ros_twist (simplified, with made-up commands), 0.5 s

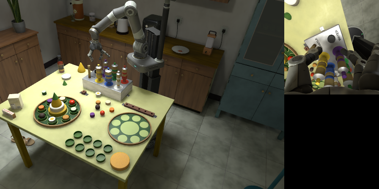R 427 -210 1108, 1 0 -100, -100 -5 -1, 58, tips 0 -42 175, 30 125 157, 0 39 178, -30 124 157. Base. Camera 1184 1558 2133, -49 -63 -60, -82 56 8

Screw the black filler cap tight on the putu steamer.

twist: {linear: {x: -0.001, y: -0.001, z: 0.041}, angular: {x: 0.00, y: 0.00, z: 0.00}}
gripper: {position: 0.058}
thumb: {thumb_x: 0.000, thumb_y: 0.000, thumb_z: 0.000}
index: {index_x: 0.000, index_y: 0.000, index_z: 0.000}
middle: {middle_x: 0.000, middle_y: 0.000, middle_z: 0.000}
ring: {ring_x: 0.000, ring_y: 0.000, ring_z: 0.000}
cmd_vel: {linear: {x: 0.000, y: 0.000}, angular: {z: 0.000}}
